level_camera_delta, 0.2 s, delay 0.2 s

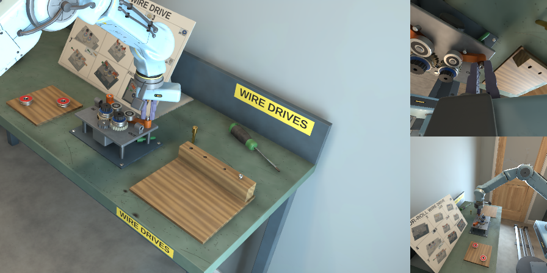R -61 617 917, 0 100 0, 100 0 7, 9. Base. Camera 707, 8 59 81, 99 -14 0

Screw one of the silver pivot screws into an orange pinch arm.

R502502503498604500491
